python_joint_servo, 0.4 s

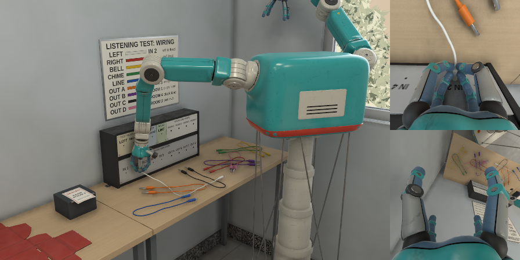R joints 136 27 -87 28 124 -115 -62, 480 -90 1488, 14 10 -98, -17 98 7, 126, tips 0 -73 123, 72 0 123, 0 72 123, -72 0 123. L joints 58 92 -121 91 96 -17 -1, 271 638 828, 12 8 -99, -98 17 -11, 11, tips 0 11 122, 11 0 121, 0 -13 123, -13 0 123. Torso joints 549. Base. Camera -1316 776 1485, 93 -23 -29, -24 -97 -1
right.servo_j([2.368, 0.476, -1.525, 0.494, 2.161, -2.000, -1.080])
right.gripper.move(0.126)
right.move_thumb(0.000, -0.073, 0.123)
right.move_index(0.072, 0.000, 0.123)
right.move_middle(0.000, 0.072, 0.123)
right.move_ring(-0.072, 0.000, 0.123)
left.servo_j([1.004, 1.612, -2.113, 1.587, 1.667, -0.305, -0.022])
left.gripper.move(0.011)
left.move_thumb(0.000, 0.011, 0.122)
left.move_index(0.011, 0.000, 0.121)
left.move_middle(0.000, -0.013, 0.123)
left.move_ring(-0.013, 0.000, 0.123)
torso.move(0.549)
base.move(0.000, 0.000, 0.000)

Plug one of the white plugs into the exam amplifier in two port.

right.servo_j([2.368, 0.475, -1.525, 0.492, 2.160, -2.000, -1.080])
left.servo_j([1.006, 1.615, -2.115, 1.591, 1.657, -0.303, -0.013])
left.gripper.move(0.021)
left.move_thumb(0.000, 0.019, 0.123)
left.move_index(0.019, 0.000, 0.123)
left.move_middle(0.000, -0.021, 0.123)
left.move_ring(-0.019, 0.000, 0.123)
